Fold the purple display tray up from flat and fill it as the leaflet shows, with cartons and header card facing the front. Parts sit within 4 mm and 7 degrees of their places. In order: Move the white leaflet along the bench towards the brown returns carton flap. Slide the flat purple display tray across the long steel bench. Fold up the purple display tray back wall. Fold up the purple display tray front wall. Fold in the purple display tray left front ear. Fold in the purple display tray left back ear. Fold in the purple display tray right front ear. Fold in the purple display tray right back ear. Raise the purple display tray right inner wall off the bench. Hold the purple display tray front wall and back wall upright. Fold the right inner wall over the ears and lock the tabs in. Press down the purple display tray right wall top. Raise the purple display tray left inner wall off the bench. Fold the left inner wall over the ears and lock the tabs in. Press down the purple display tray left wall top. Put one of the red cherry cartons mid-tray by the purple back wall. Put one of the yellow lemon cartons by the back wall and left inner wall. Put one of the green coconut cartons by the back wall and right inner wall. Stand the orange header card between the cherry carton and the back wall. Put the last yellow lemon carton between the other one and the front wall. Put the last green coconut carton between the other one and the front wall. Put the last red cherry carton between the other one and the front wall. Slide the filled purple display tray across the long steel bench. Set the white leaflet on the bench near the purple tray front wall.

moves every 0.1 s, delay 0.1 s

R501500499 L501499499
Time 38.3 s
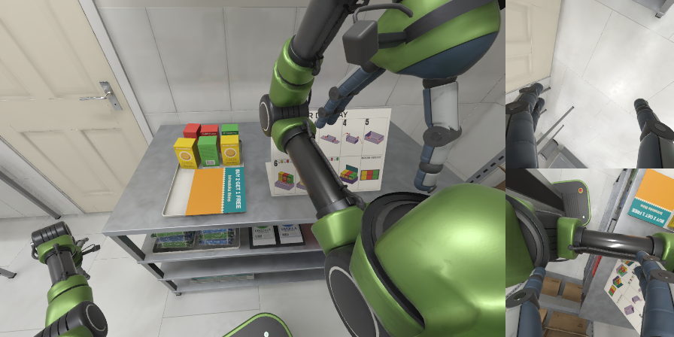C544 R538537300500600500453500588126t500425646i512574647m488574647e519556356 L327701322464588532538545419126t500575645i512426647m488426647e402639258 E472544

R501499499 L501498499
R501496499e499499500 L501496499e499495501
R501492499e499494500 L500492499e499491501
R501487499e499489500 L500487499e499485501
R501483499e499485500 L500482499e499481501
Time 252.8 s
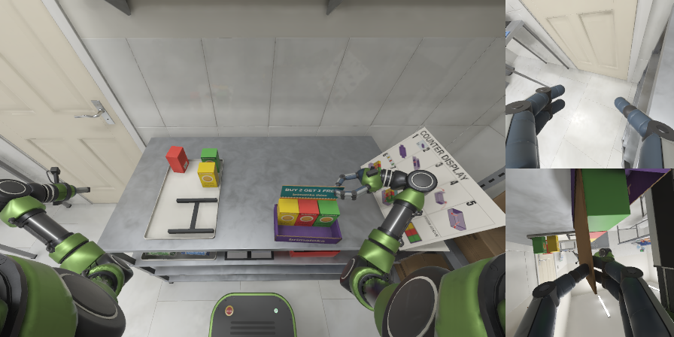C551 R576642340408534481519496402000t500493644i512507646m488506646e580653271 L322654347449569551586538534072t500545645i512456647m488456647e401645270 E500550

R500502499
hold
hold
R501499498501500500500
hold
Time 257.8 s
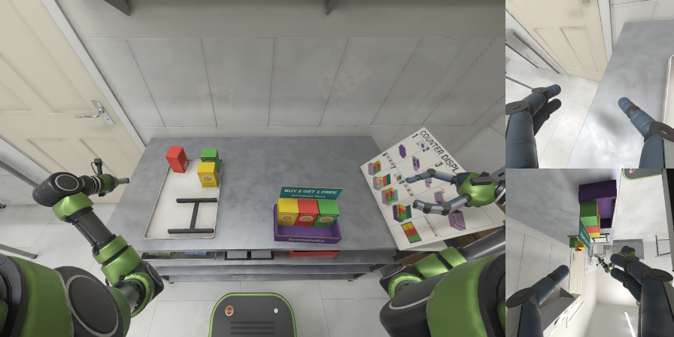C550 R620614321415548522481511402060t500461645i512538647m488538647e604645264 L362649356453566558588534533083t500551645i512451647m488451647e422655266 E500550

L578493515501507494500
L578495515500507493500
L578496515500508492500
L579497514499508492500
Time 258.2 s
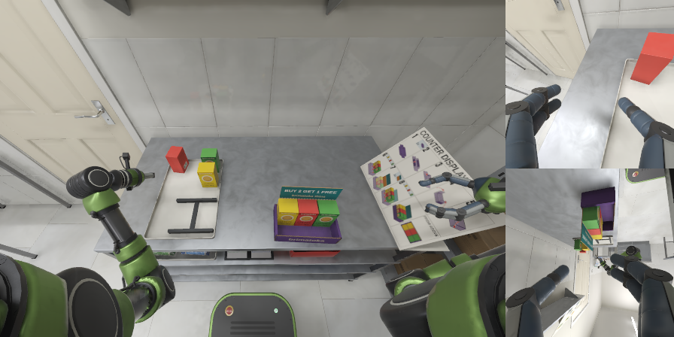C551 R624613318417549526477512403060t500461645i512538647m488538647e606644262 L387647361460568561592528528083t500551645i512451647m488451647e430657265 E500550

L579498514498509492500
L579498514497509492500
L578499515496509491500
L578499515496509491500
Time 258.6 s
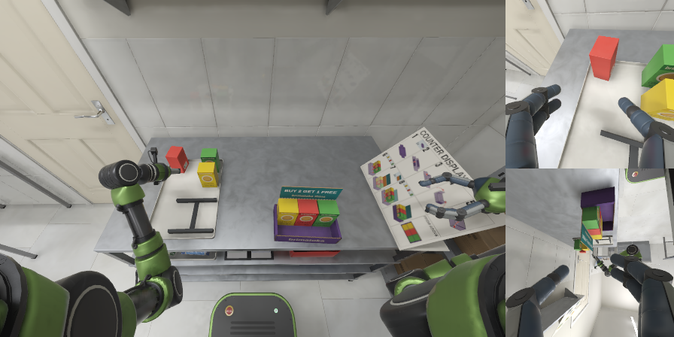C551 R624613318417549526477512403060t500461645i512538647m488538647e606644263 L413646366472572563596521519083t500551645i512450647m488451647e436657266 E500550

L578499515495509491500
L578499515494509491500
L578499515493509492500
L578499515492509492500
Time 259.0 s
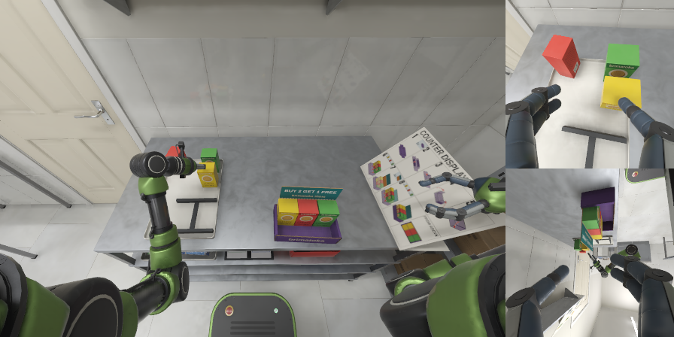C551 R624613318417549526477512403060t500461645i512538647m488538647e606644262 L438646371484578561599513509083t500551645i512450647m488451647e440656271 E500550

L579500515490508493500
L577503515488507493500
L571514514483504493500
L560527512479501494500
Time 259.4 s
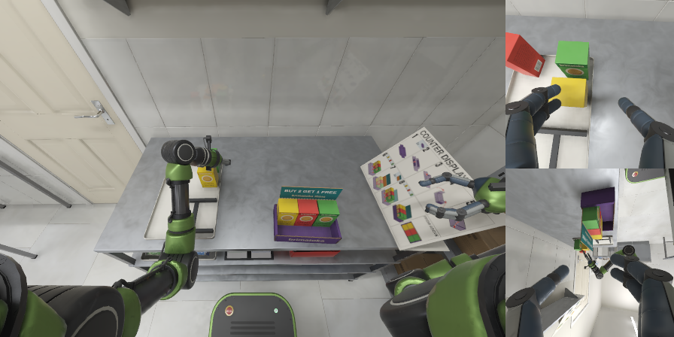C551 R623613318417549526477512403060t500461645i512538647m488538647e605644262 L463647377495584553600506500083t500551645i512450647m488451647e446653280 E500550

L540538508477498496500
L521542504479496497500
L507532500485497498500
L501518499492498499500
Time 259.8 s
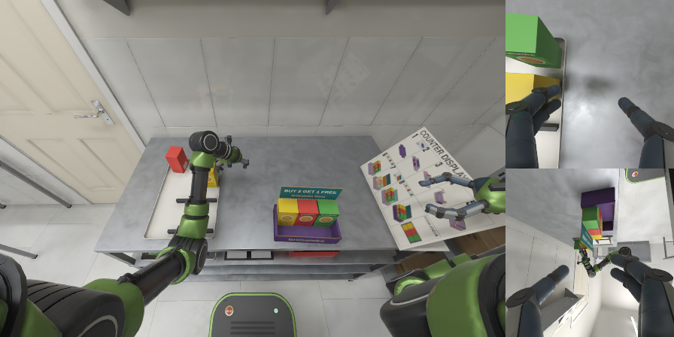C551 R623613318417549526477512403060t500461645i512538647m488538647e605644262 L479657380499595532600501500083t500551645i512450647m488451647e451648288 E500550

hold
hold
hold
hold
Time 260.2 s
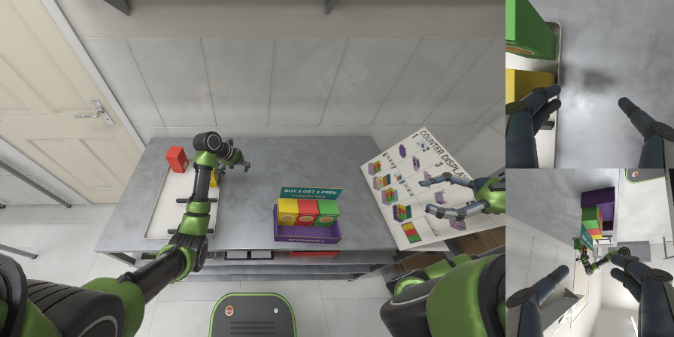C551 R623613318417549526477512403060t500461645i512538647m488538647e605644262 L480662379500597525600500502083t500551645i512450647m488451647e452648289 E500550

R499499499
hold
R498499499 L497500499
hold
R498499499
L498499499
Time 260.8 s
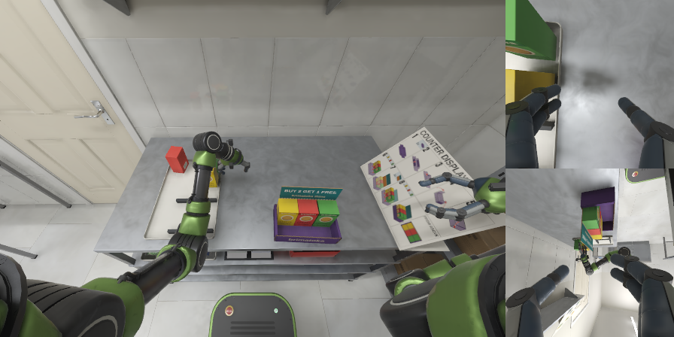C551 R623613318417549526477512403060t500461645i512538647m488538647e605644262 L479662380500597526600500502083t500551645i512450647m488451647e451648289 E500550

hold
hold
R498497498 L499497499
R498491498e500493500 L499492499e500493501
R499483498e500484500 L499484499e500484501
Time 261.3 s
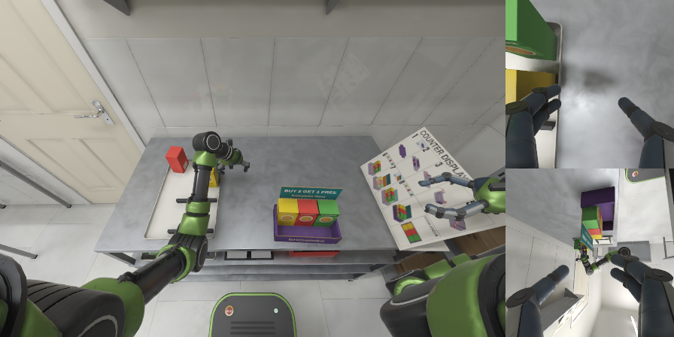C551 R623613318417549526477512403060t500461645i512538647m488538647e605644262 L479661379500597526600500502083t500551645i512450647m488451647e451648289 E500550

R499473499e501475501 L499474499e500475501
R499466499e502470502 L499466499e500470503
R499465499e502469502 L499466499e500469503
R499467499e501470501 L499467499e500470502
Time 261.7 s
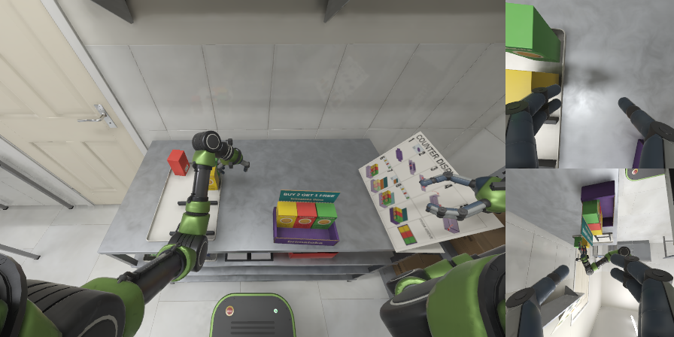C551 R623611317417549526477512403060t500461645i512538647m488538647e606645262 L479660379500597526600500502083t500551645i512450647m488451647e451649289 E500550

R499469499e501471501 L499470499e500471501
R499471499e500472500 L499471499e500471501
R499473499e499472500 L499473499e500472500
R499478499e496474499 L499478499e500473498
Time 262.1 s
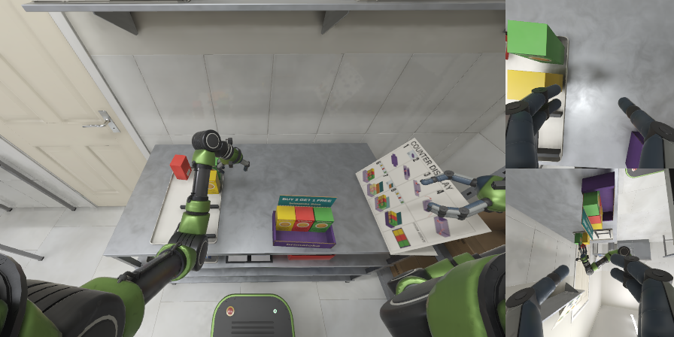C551 R623611318417549526477512403060t500461645i512538647m488538647e606645262 L479660379500597526600500502083t500551645i512450647m488451647e451649290 E500550

R498486499
hold
L499498499
R499498499 L499498499
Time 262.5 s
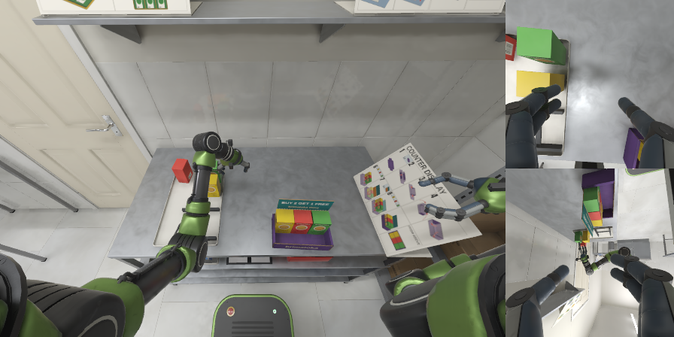C551 R623613318417549526477512403060t500461645i512538647m488538647e605644262 L479662380500597526600500502083t500551645i512450647m488451647e451648289 E500550

hold
hold
hold
B500504500
B500516500
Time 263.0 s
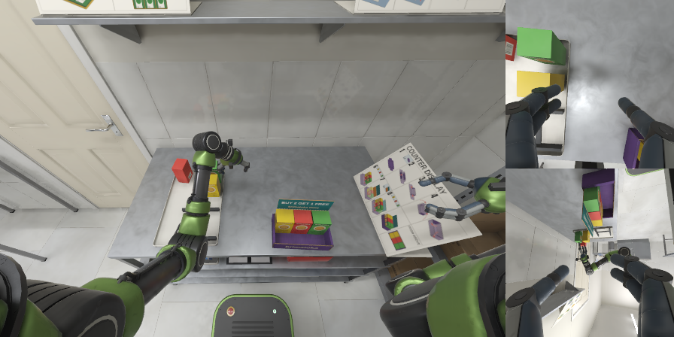C551 R623613318417549526477512403060t500461645i512538647m488538647e605644262 L479662379500597526600500502083t500551645i512450647m488451647e451648289 E500550

B500532500
B499546500
B499554501
B499554501
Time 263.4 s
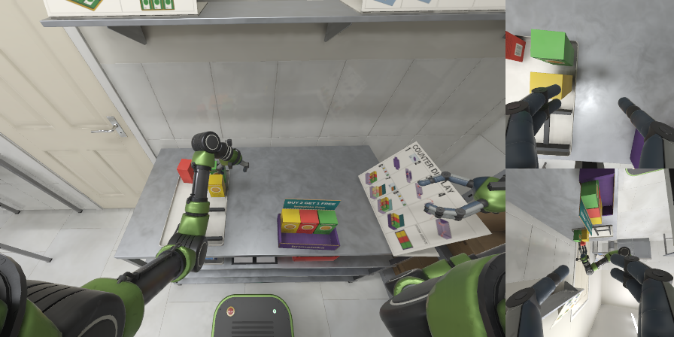C551 R621613318417549526477512403060t500461645i512538647m488538647e602644262 L477661379499597526600500502083t500551645i512450647m488451647e448648289 E500550

B500546501
B500531500
B500514500
hold
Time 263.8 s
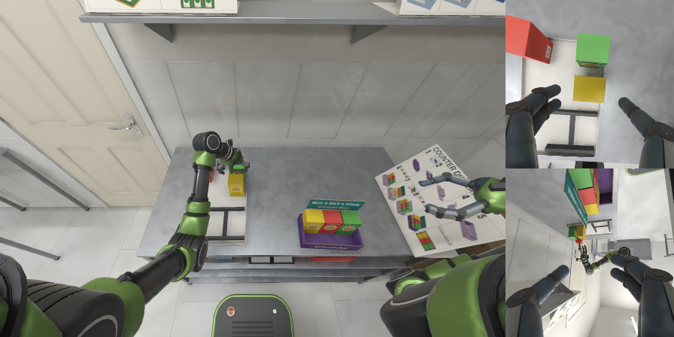C551 R624611318417550526477512403060t500461645i512538647m488538647e609644262 L481662380501597526600499502083t500551645i512450647m488451647e455648289 E500550

hold
hold
hold
hold
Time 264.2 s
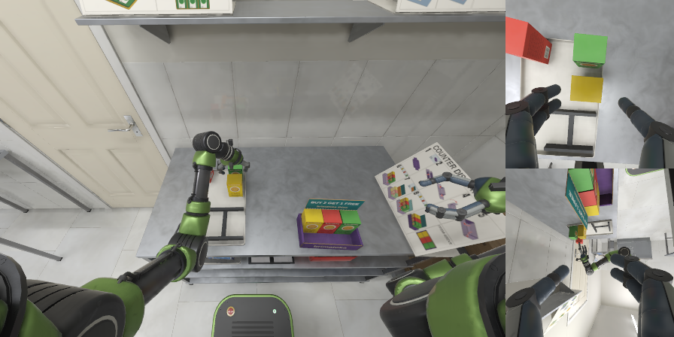C551 R623613318417549526477512403060t500461645i512538647m488538647e603644262 L478661379499597526600500502083t500551645i512450647m488451647e449648289 E500550

hold
hold
hold
hold
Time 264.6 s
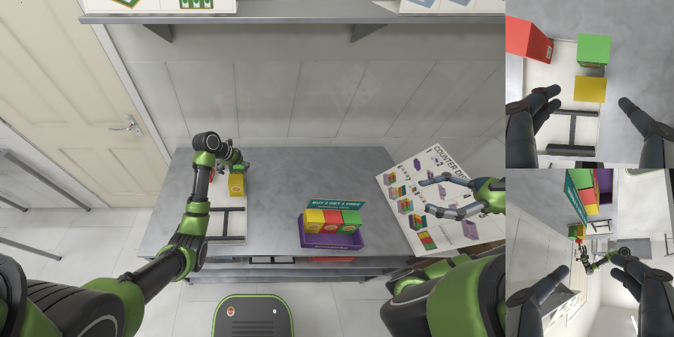C551 R623612318417549526477512403060t500461645i512538647m488538647e606644262 L479662379500597526600500502083t500551645i512450647m488451647e452648289 E500550

hold
hold
hold
L498510500
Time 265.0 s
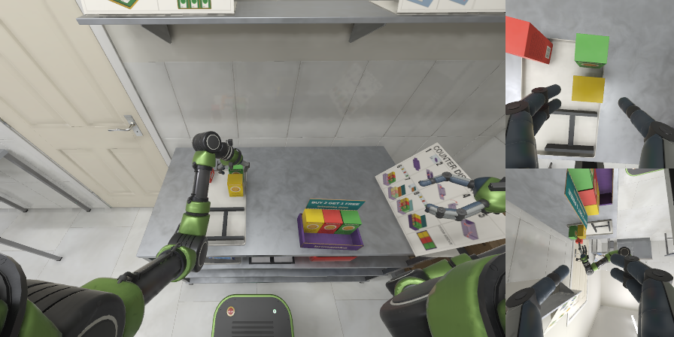C551 R623613318417549526477512403060t500461645i512538647m488538647e605644262 L479662379500597526600500502083t500551645i512450647m488451647e451648289 E500550

L499520502
L500527503
L500526503
L499520502
